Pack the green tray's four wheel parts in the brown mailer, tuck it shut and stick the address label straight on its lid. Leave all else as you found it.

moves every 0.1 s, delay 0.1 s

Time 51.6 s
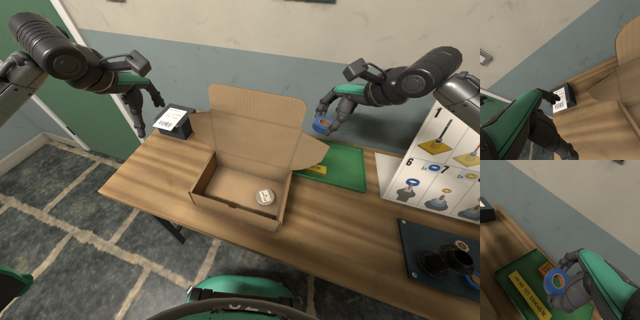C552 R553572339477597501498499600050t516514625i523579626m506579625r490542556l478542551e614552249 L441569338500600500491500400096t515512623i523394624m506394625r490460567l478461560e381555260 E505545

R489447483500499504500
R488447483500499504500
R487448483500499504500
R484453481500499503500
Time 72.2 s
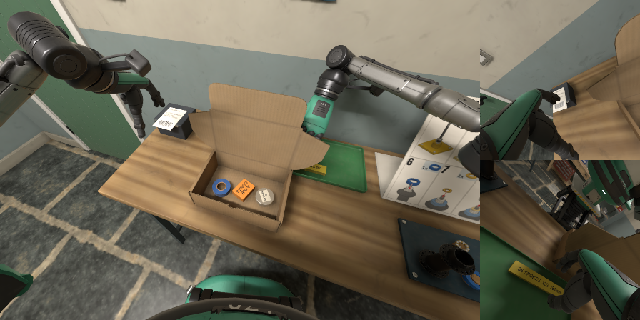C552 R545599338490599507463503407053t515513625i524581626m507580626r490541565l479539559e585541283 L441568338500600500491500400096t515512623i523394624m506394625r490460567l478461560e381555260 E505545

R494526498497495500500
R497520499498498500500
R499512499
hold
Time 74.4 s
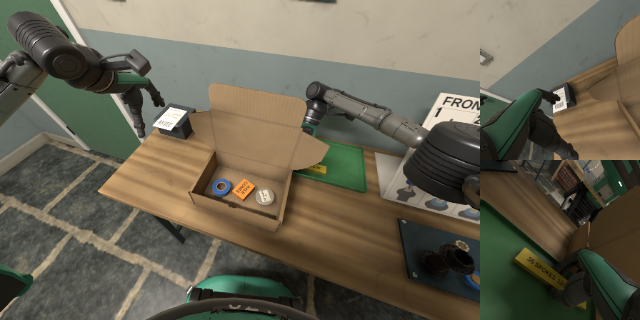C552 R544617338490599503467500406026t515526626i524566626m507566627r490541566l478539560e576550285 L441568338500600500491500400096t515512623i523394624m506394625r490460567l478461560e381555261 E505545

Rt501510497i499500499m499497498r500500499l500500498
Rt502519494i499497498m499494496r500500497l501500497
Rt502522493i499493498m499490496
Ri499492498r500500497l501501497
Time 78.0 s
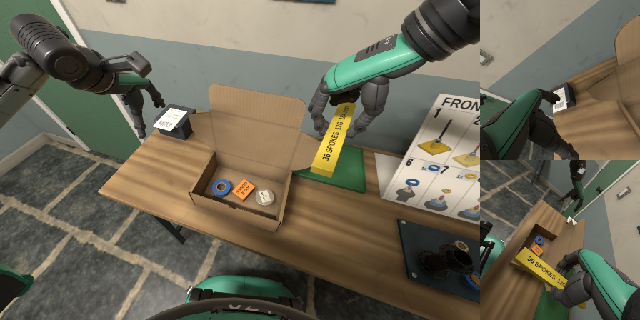C552 R537549300520598496420519557024t515528624i524567625m507567625r490543556l478542551e618519249 L441569338500600500491500400096t515512623i523394624m506394625r490460567l478461560e381555260 E505545

R478494478500520498500
R477496481500520499500e489483514
R477501485500520499500
R478509491501520499500
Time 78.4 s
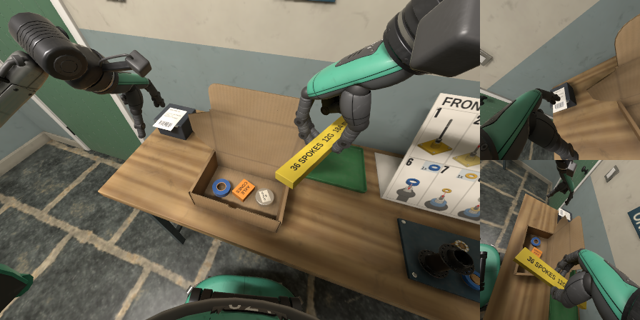C552 R528547292521597491440520577024t515528624i524567625m507567625r490543556l478542551e613512255 L441568338500600500491500400096t515512623i523394624m506394625r490460567l478461560e381555261 E505545

R478517499502520499500
R478525506503520500500
R477532512504520501500
R477536516504520501500
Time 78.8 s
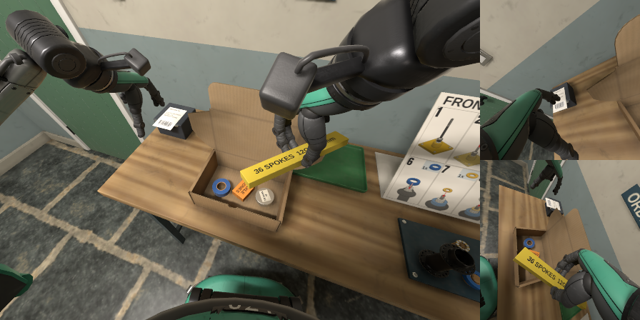C552 R519557294518598490464516592024t515528624i524567625m507567625r490543556l478542551e605510266 L441568338500600501491500400096t515512623i523394624m506394625r490460567l478461560e381555261 E505545

R477539518505520501500
R478539519505520501500
R478539518505519501500e463509528
R478539518505520501500e460513527
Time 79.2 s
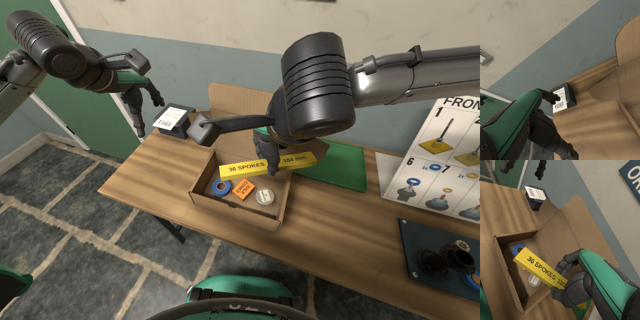C552 R510573301514599492490509599024t515528624i524567625m507567625r490543556l478542551e591514279 L441568338500600500491500400096t515512623i523394624m506394625r490460567l478461560e381555260 E505545

R478538517505519501500e460516524
R480536516505518501500e463518520
R483529515505515501500e467515514
R485526512504513501500e472515511
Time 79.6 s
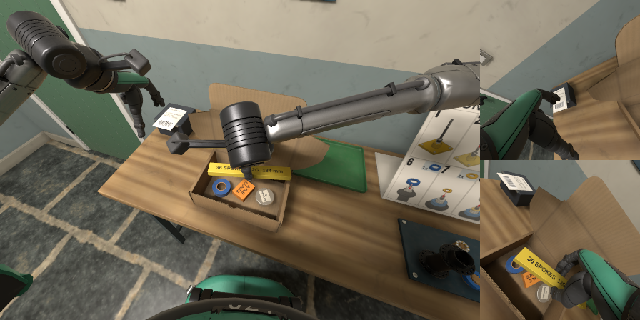C552 R501588309511599496515502599024t515528624i524567625m507567625r490543556l478542551e576521287 L441569338500600500491500400096t515512623i523394624m506394625r490460567l478461560e381555260 E505545

R490517508503509501500
R495508503
R499501501500501500500
hold
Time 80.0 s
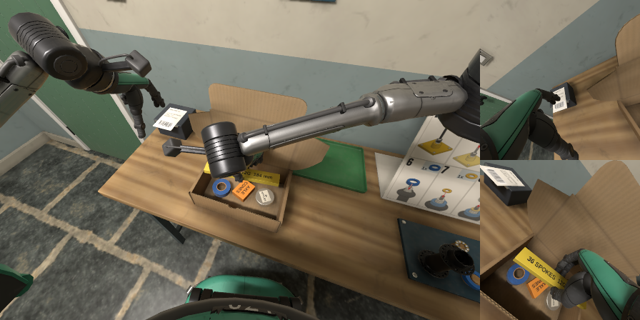C552 R499593311510599497523500597024t515528624i524567625m507567625r490543556l478542551e571524289 L441569338500600500491500400096t515512623i523394624m506394625r490460567l478461560e381555260 E505545

hold
R501508501 Lt500495501i500509501m500506500
R502519502501501500500 Lt500489501i500514501m500511500
R503530501 Lt500489501i501513500m500512500
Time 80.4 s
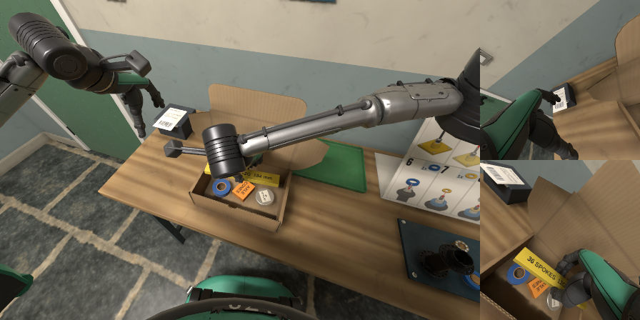C552 R499597312510599497523500597024t515528624i524567625m507567625r490543556l478542551e571526289 L441569338500600500491500400089t515506624i523404626m506400625r490460567l478461560e381555260 E505545

R502534500e495516501 Lt500488500i501511500m500512500
R501533500e494515501 Lt500488500i500512500m500512500
R500528500e494513501 Lt500488500i500513500m500512500
R500520499 Lt500488500i500512500m500512500
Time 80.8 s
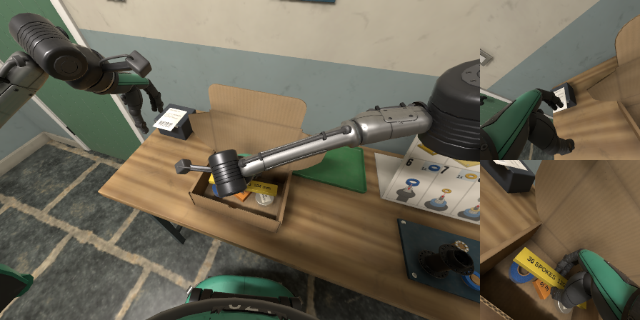C552 R499610312510599498524500597024t515528624i524567625m507567625r490543556l478542551e569532290 L441569338500600500491500400058t515491624i524420625m506416625r490460567l478461560e381555260 E505545

R500512499 Lt500489500i500505500m500511500
R500504500 Lt500496500i500503500m500505500
Lt500497500m500503500
Lt500501500
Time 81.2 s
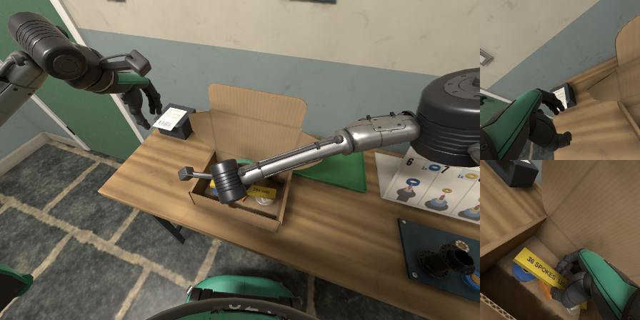C552 R499613312510599498524500597024t515528624i524567625m507567625r490543556l478542551e568534290 L441569338500600500491500400041t515482624i524426625m506426625r490460567l478461560e381555260 E505545

Lt500493499i499504499m500505499r500499498l501500499
Lt500498500i500501500m500501500r500499499l501500500
Lt500494500i500502500m500503500
Rt500510498i499495499m499494498 Lt500501500i500498500m501498500r500500501
Rt499500500i500499500m500499500
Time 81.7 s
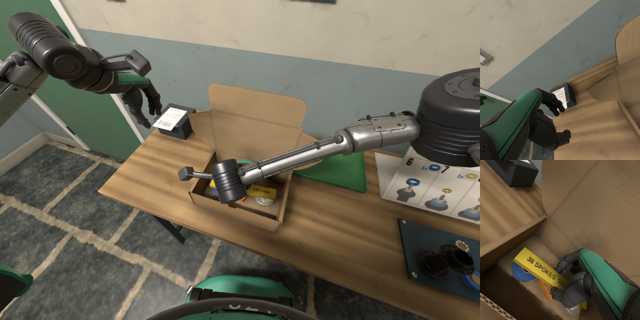C552 R499613312510599498524500597025t515527624i524567625m507567625r490543556l478542551e568534290 L441569338500600500491500400034t515478624i524429625m506429625r490459566l479461560e381555260 E505545

Rt500499500i500501500m500501500 Li500498500m500498500
R500498499t500499500i500502500m500502500
R500492499t500499500i500502500m500502500
R500482500t500498500i500503500m500503500
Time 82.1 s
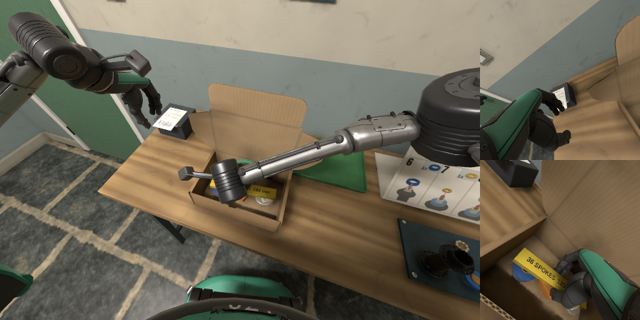C552 R499613312510599498524500597029t515525625i524569625m507569626r490543556l478542551e568534290 L441569338500600500491500400038t515480624i523427625m506427625r490460566l479461560e381555260 E505545

R500470500t500495500i500505500m500504500r500500503l500499503
R500460500i500503500r500499504e506478499
R500457500r500497504l501498506e506476498
R500462500t500499500r500498505l500499503e505480498
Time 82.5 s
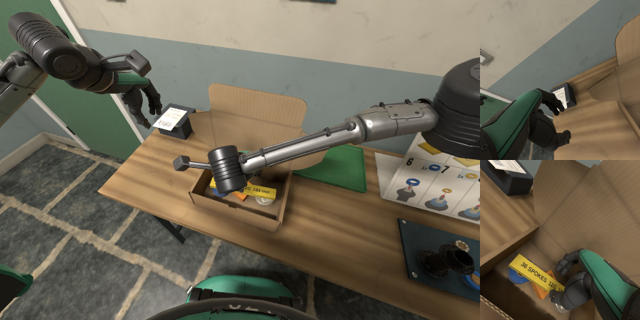C552 R499600312510599498524499597038t515521625i524573625m507573626r490542559l478541554e571526289 L441569338500600500491500400038t515480624i523427625m506427625r490460566l479461560e381555260 E505545

R500474500r500500504l500500503
R500488500r500501503l500500502
Rr500500502
Rr500500502l501500502
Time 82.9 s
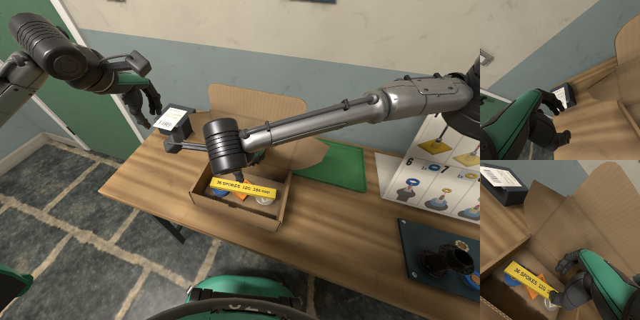C552 R499591312510599498524500597038t515520625i524573625m507573626r490541564l478540558e572523289 L441569338500600500491500400038t515480624i523427625m506427625r490460566l479461560e381555260 E505545

hold
hold
Rl500499501
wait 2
B499501499
B495505497
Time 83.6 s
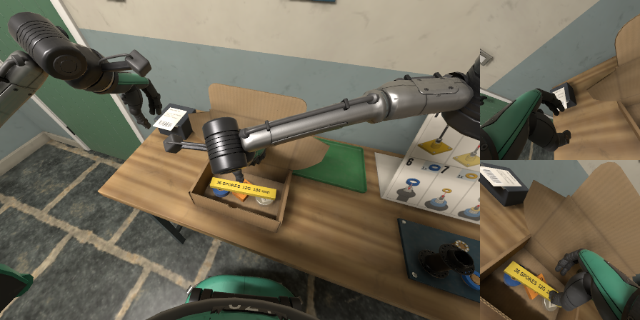C552 R499591312510599498524500597038t515520625i524573625m507573626r490541566l479539560e572523289 L441569338500600500491500400038t515480624i523427625m506427625r490460566l479461560e381555260 E505545

B489511492
R498499498 B482517487
B476522483
B471527480
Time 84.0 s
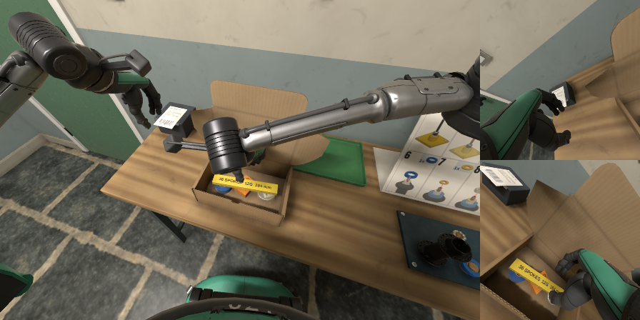C552 R499591311510599498524500597038t515520625i524573625m507573626r490541566l479539560e571523289 L441569338500600500491500400038t515480624i523427625m506427625r490460566l479461560e381555260 E505545

B467531477
B464534475
B463536473
B462538472
